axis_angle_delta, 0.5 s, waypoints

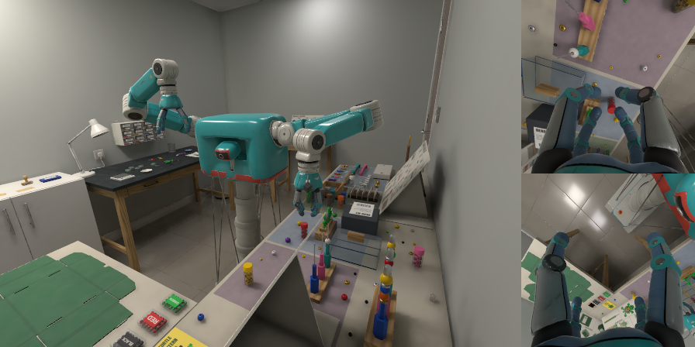R 349 -60 398, 0 0 -100, 0 100 0, 126, tips 0 -73 123, 72 0 123, 0 72 123, -72 0 123. L 336 481 162, 1 0 -100, 91 -41 1, 32, tips 0 22 123, 22 0 123, 0 -23 123, -23 0 123. Base. Camera 983 733 496, -80 -52 -29, -53 85 -5

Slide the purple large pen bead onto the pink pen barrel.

right position: 0.0 0.0 0.0; rotation: 0.36 -0.93 0.07 0.1
left position: -4.0 -8.8 -11.9; rotation: -0.02 0.01 1.00 30.1; gripper: 3.2; thumb: 0.0 0.0 0.0; index: 0.0 0.0 0.0; middle: 0.0 0.0 0.0; ring: 0.0 0.0 0.0
base: 0.0 0.0 0.0
